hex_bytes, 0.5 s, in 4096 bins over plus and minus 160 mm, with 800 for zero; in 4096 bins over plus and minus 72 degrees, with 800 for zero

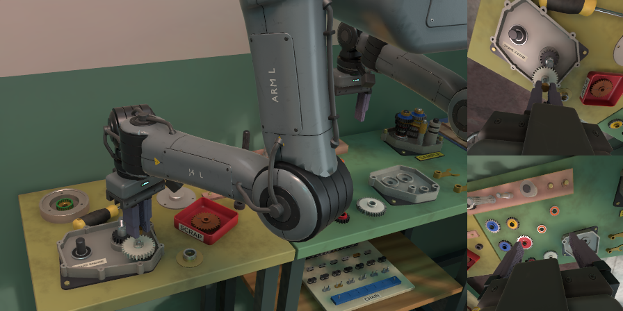R 293 526 1129, 0 100 0, 91 0 41, 94. L -145 598 763, 0 100 0, 66 0 76, 15. Base. Camera 682, 3 50 87, 100 -5 0

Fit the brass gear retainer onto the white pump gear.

8008008008008008000008037FF86A800800800FF0800800800
